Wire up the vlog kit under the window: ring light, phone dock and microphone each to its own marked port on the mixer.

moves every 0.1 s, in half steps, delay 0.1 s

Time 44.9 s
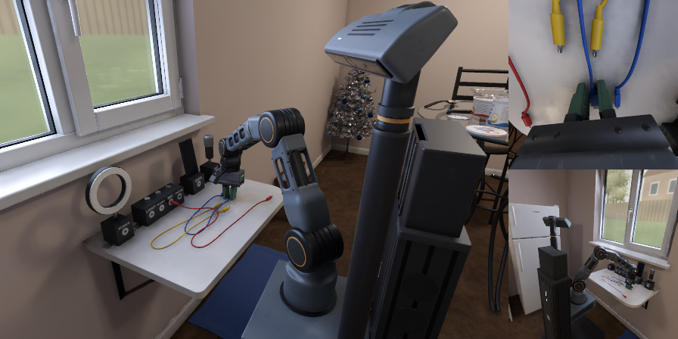C524 R480644507496599490406500533016e520557447

hold
hold
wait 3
R500500500
R500492500
R498478500502498502500
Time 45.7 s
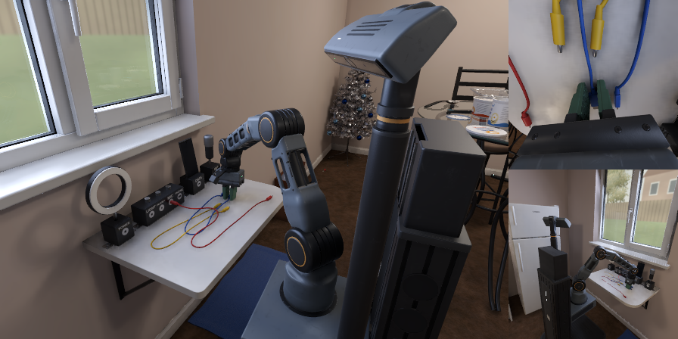C524 R480644507497599490406500533016e520557446

R496466498506494504500
R490458495515486509500
R482456493525478512500
R473458492535472516500
R469460490543466519500
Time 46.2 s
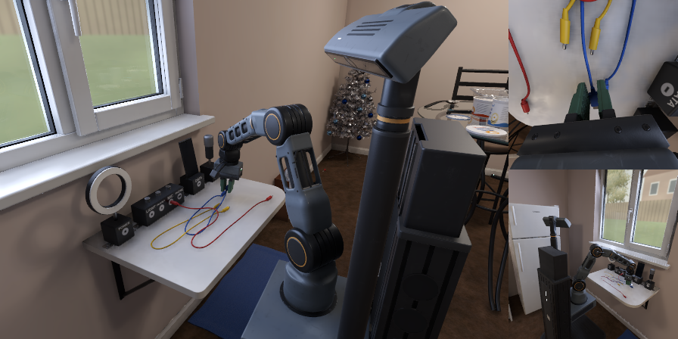C524 R478635506491600501403491523016e523553439

R467462486545462517500
R465466484545458511500
R463476480540456505500
R460482475534452500500
R456488471528446492500
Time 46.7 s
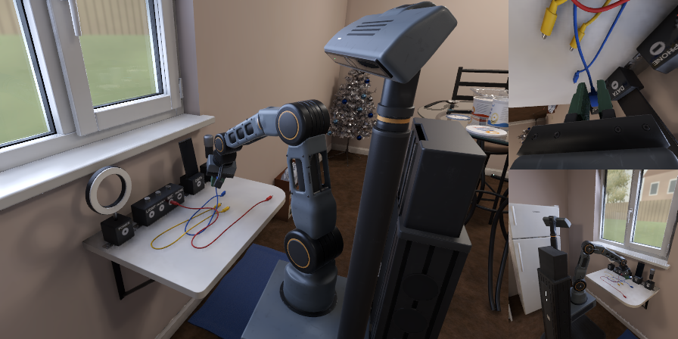C524 R467625501471589535406480474016e530547424

R454492469523442486500
R452492467519442483500
R454490467517444483500
R460488469513448483500
R466486474509456485500
